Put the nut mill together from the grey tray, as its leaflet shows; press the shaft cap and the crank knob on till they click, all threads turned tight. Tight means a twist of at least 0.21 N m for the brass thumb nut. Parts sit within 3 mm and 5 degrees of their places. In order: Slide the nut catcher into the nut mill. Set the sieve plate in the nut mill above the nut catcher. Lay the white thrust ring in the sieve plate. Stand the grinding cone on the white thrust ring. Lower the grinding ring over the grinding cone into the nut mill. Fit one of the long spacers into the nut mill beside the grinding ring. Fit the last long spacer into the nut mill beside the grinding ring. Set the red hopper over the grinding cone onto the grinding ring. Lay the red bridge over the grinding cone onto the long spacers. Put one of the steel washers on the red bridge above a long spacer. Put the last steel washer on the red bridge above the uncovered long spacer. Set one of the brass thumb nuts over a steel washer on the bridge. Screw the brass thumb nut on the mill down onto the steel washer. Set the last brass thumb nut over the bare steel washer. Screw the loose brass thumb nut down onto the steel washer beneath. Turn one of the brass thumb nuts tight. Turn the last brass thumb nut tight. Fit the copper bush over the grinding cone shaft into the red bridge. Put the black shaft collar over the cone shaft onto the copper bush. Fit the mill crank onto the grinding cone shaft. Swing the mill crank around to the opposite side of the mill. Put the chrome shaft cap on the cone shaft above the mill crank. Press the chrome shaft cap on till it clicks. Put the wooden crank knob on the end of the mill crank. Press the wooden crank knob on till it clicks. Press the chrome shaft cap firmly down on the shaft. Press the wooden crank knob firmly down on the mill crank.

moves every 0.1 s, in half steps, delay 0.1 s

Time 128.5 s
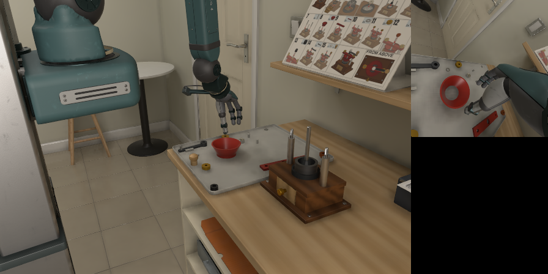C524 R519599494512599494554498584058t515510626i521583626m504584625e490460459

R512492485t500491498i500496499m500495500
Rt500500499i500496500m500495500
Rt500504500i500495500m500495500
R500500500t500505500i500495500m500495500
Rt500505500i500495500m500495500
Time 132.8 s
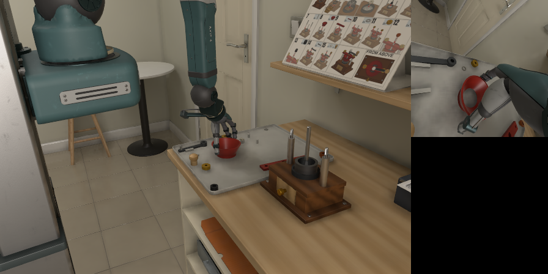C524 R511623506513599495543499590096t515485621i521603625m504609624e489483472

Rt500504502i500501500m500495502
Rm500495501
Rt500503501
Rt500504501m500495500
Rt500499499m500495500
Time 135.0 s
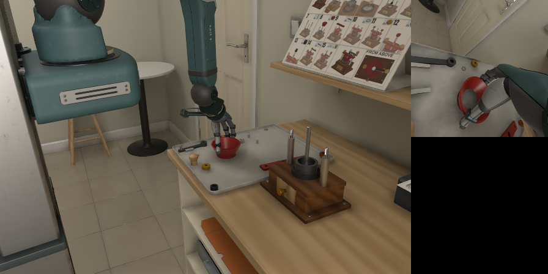C524 R511621506513599495543499590088t515490624i521594626m504593625e488482472

R502460499
R507436491502504499500t500519503i499491500m500492499
R519418474500508500500t500509500i500494500m500496500
R536416451500514500500t500506499i500495499m500496499
R535442454500512500500t500505498i500496499
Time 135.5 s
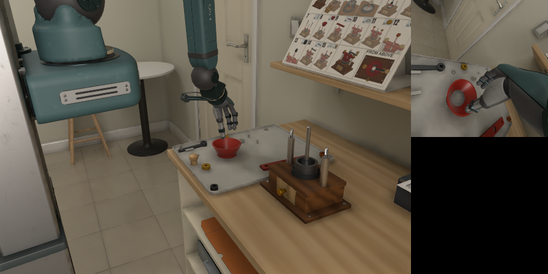C524 R516603499513599495549498587049t515517627i521580627m505581624e488466465

R520476474t500480497i500506499m500497501
Rt500482497i500496499m500496501
Rt500488498
R500500500500500500500t500498499i500496500m499495500
Rt500503500i500495500m499495500
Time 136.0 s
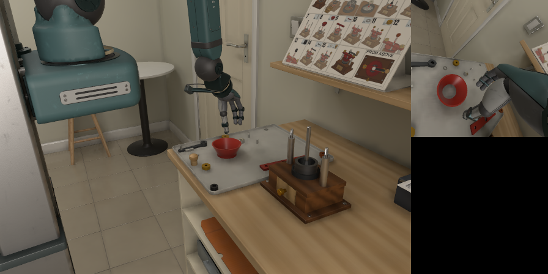C524 R517602498513599494550498586059t515502625i521578626m504575625e489463462

Rt500504500i500495500m500495500
Rt500504500i500494500m500495500
Rt500504500i500494500m500495500
Rt500504500i500494500m500495500
Rt500505500i500494500m500495500
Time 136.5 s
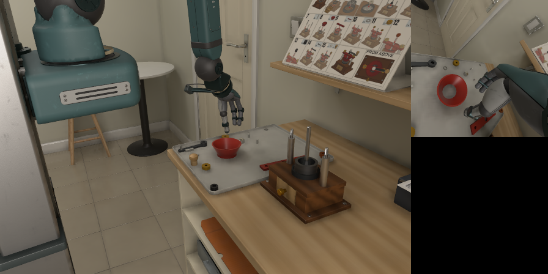C524 R517602498513599494550498586046t516507625i521569626m504568625e489463462

Rt500505500i500494500m500495500
Rt500506500i500494500m500495500
Rt500507500i500494500m500495500
Rt500507500i500494500m500495500
Rt500506500i501501500m500504500
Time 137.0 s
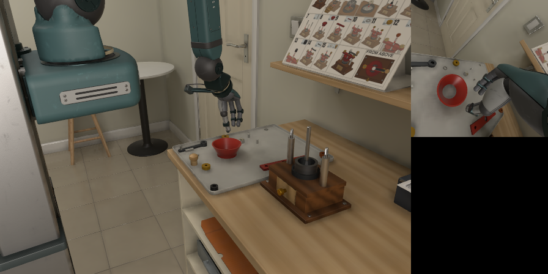C524 R517602498513599494550498586029t516516625i521560626m504561625e489463462

R496516499t499492500i500525500m500520500
R492536501500498500500t499479499i500533500m500535500
R492550503t500472498i500541497m500539499
R496550501t500472494i500533493m500531496
R500540500m500520496
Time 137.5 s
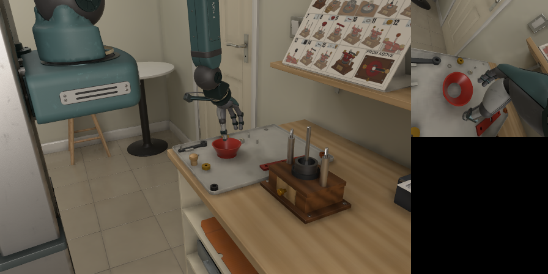C524 R515611498512599494549499587096t515491623i521604624m504603625e491471465

R499526498t500489496m500511496
R500514500
hold
hold
hold
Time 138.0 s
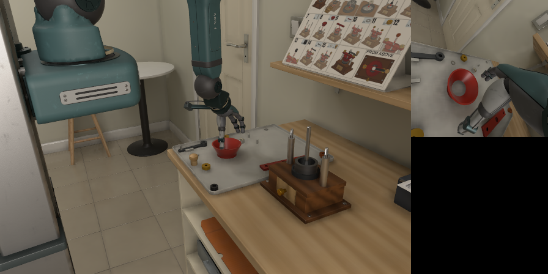C524 R515614498513599495549498587096t515480619i521613620m504614621e492475467

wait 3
R490510519500494500500
R478520535500490500500
R475528538500490500500
R481532530500492500500
R489530517
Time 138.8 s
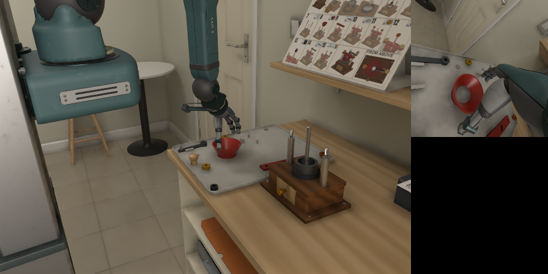C524 R511620505513599495544499590096t515480619i521613620m504614621e489480471

R496524506
hold
R500504500
R500500500
Rt500506503i500496502m500495503
hold
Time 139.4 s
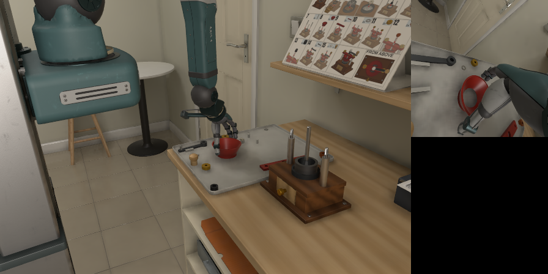C524 R511623506513599495543499590096t515480619i521613620m504614621e489483472

Rt500506503i500497502m500495503
Rt500504502i500498502m500495502
Rt500505502i500497502m500495502
Rt500505502i500495503m500495501
Ri500495502m500495500
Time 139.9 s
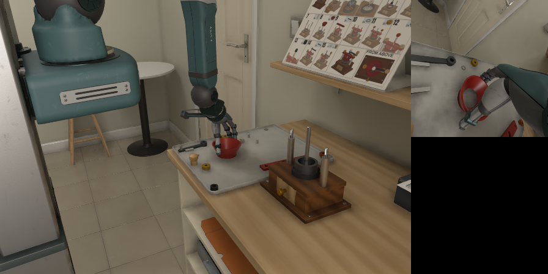C524 R511623506513599495543499590096t515489623i521607623m504605625e489483472

Rt500499500i500496502m500495500
Rm500495500
Ri500502499m500495500
Rm500495500
Rt500501500i500499500m501500500
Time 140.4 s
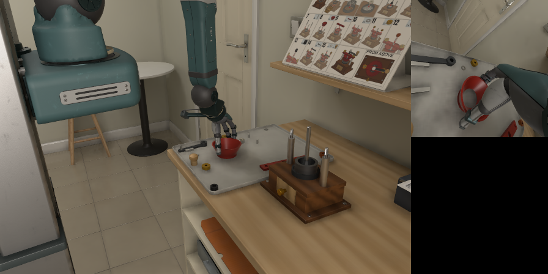C524 R511623506513599495543499590096t515487623i521603625m504598625e489483472

Rt500511503i500493502m500498500
Rt500522504i500488503m500495500
Rt500529505i500485503m500491500
Rm500492500
Rt501530504i499483502m500490500
hold
Rt502530504i499484502
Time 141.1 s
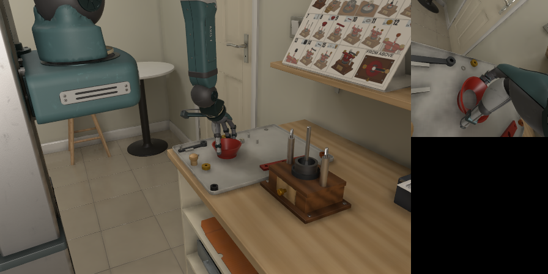C524 R511623506513599496543498590094t514489623i521600626m504595625e489483472

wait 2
R500496500
R500488500
R502476499
R503460497
R509436488500504500500
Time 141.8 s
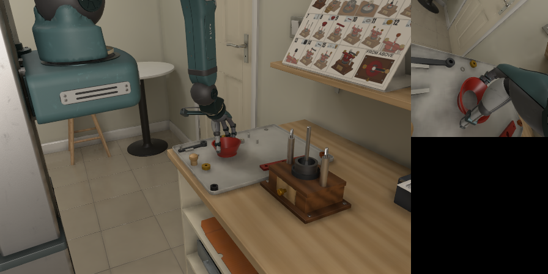C524 R511618506513599495543499590093t515489623i521599626m504595626e488478471

R518416479500506500500
R533416456500512500500
R547426435500518500500
R559434422500522500500
R563440419498524501500
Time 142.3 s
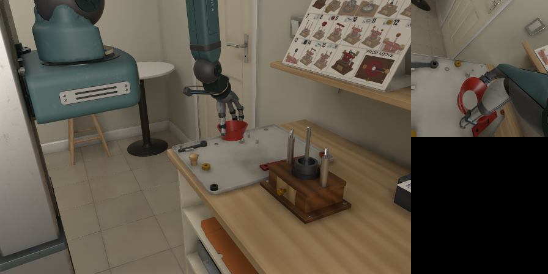C524 R520598493512599494554498584093t515489623i521599626m504595626e490460458

R564442418498524501500
R564442416500524500500
R566442415500526500500t502531505i499486502
R566442415500526500500
R566442415498524501500
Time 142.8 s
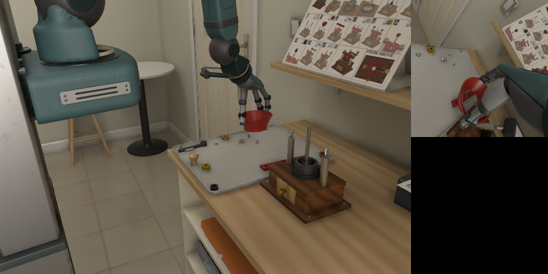C524 R536583473510599492572498570071t516503627i520589628m504590625e493446441

R563444414498524501500t500518501i500492500m500495500
R563444414499524498500t499507499i500498498m500497499
R553454428499520498500t499478496i501519496m500495500
R528476460t499477496i501520496m500495500
Rt500482497i501512497m500495500
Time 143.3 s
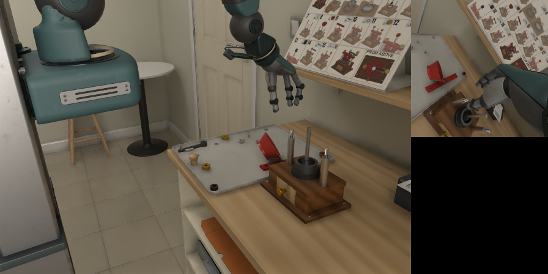C524 R549571455509599490583498556061t515510627i521589627m504583625e491438427

Rt500497498i500500499m500495500
R500500500t500503500i500496500m500495501
Rt500505500i500495500m500496500
Rt500506500m500495500
Ri500496500m500494500
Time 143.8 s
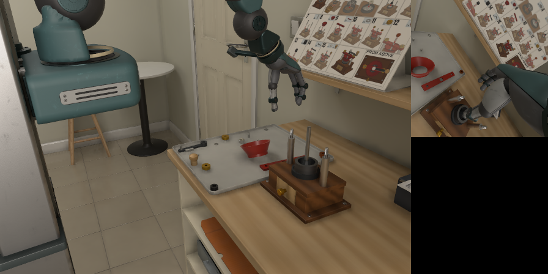C524 R549571455509599490583498556065t515504624i521592626m504576625e491438427

Rt500505500i500495500
Rt500505500m500495500
Rt500505500i500496500m500495500
Rt500505500i500495500m500495500
Rt500505500m500495500
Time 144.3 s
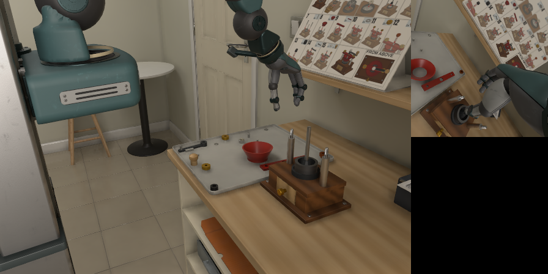C524 R549571455509599490583498556050t516511624i521585625m504568625e491438427

Rt500505500i500495500m500495500
Rt500505500i500495500m500495500
Rt500505500i500495500m500495500
Rt500505500i500495500m500494500
Rt500505500i500495500m500494500
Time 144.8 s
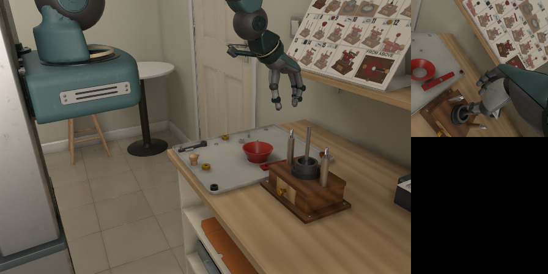C524 R549571455509599490583498556034t516519624i521577626m504559626e491438427

Rt499505500i500495500m500494500
Rt499505500i500495500m500494500
Rt500505500i500495500m500495500
Rt500505500i500495500
Rt500505500i500494500
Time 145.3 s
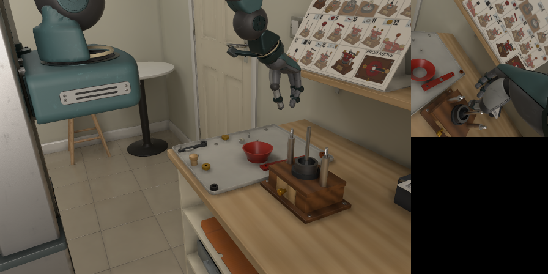C524 R549571455509599490583498556020t515525624i521570626m504552626e491438427

Rt500505500i500494500
Rt500505500i500494500
Rt500505500i500494500
Rt500505500i500494500
Rt500505500i500494500
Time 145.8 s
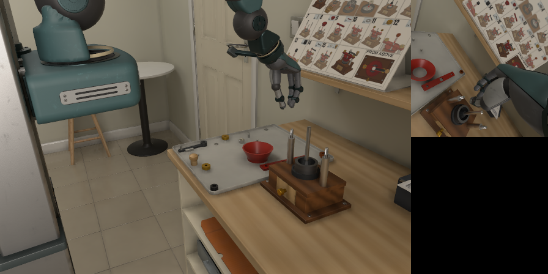C524 R549571455509599490583498556007t515533625i521560626m504551626e491438427

Rt500505500i500494500
Rt500502500i501498500
Rt499490502i501513503m500509502
Rt499474503i502529503m500527504
Rt500462501i502539500m501539503
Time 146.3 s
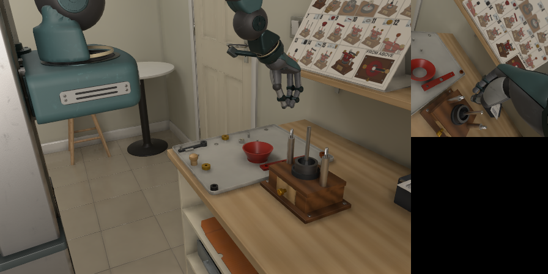C524 R549571455509599490583498556012t515532626i522563628m504556627e491438427

Rt501466498i501531497m502544498
Rt501474495i501520496
Ri501512496
Rt500492498i500507498m501506498
Ri500504499
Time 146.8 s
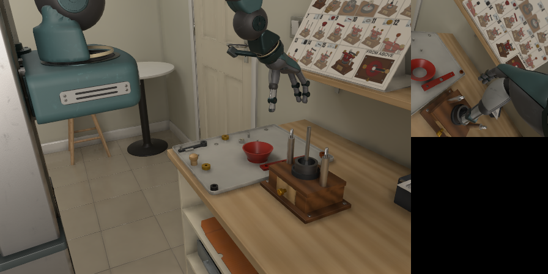C524 R549571455509599490583498556096t515489623i524604624m506605626e491438427

Rt500503501i500499501m500499499
R500516519498498507500t500517501i500484501m500489499
R501538544495494517500t500516501i500485501m500488500
R501558568492490524500t500512500i500489500m500488500
R501570580490490527500t500511500i500490500m500488501
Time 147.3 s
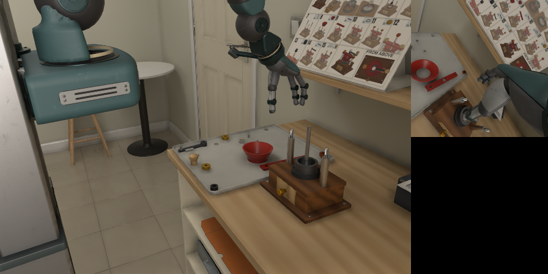C524 R549576461502599487581506558075t516503624i524591626m506595625e495443433

R501574587488490527500t500514500i500488500m500488500
R500576589487490528500t500514500i500489500m500488500
R498576590485490529500t500511500i500489500m500488500
R498576590484490527500t500509500i500488500m500488500
R500576589483490525500t500509500i500489500m500488500
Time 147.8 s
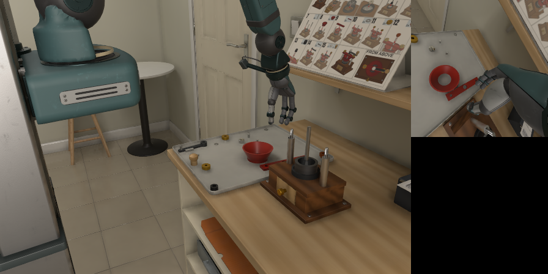C524 R548596482478594474570534563041t515520625i524575626m506577626e503465449

R500578589483492525500t500503499i500497499m500498499
R500572585483494523500t500499500i500497500m500498500
R501562574485494518500t500503499i500497499m500497499
R498546556489496512500t501513497i499492498m500492498
R499532539493498509500t500501500i500499500m500499500
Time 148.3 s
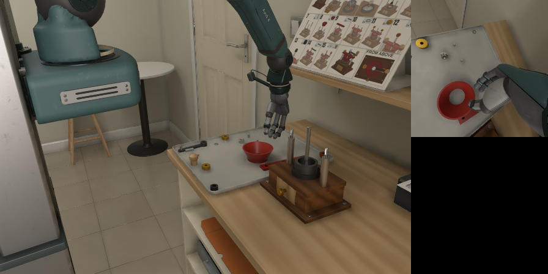C524 R547614502462582458556557560026t515526624i524566625m506568625e504498461

R502516523t500506499i500497500m500497500
R503506509498500501500t499496501i500503501m500501501
R503500503500500500500t499497501i500502501
hold
Rt500498501
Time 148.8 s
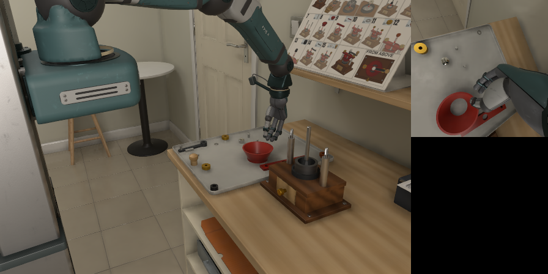C524 R547617506459580456554560559023t515527624i523566626m506566625e503505462

hold
hold
R496508495
R493516492
R492522488
R492522490
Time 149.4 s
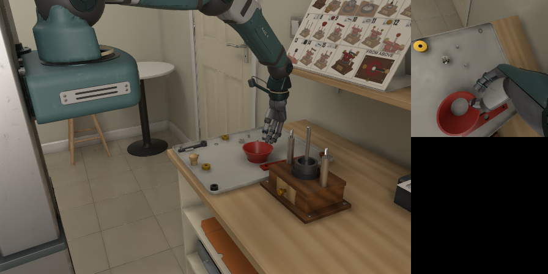C524 R546621505459580456554560559023t515527625i523566626m506566625e503505462

R492520490
R490520491
R492520490
R493518492
R496510495
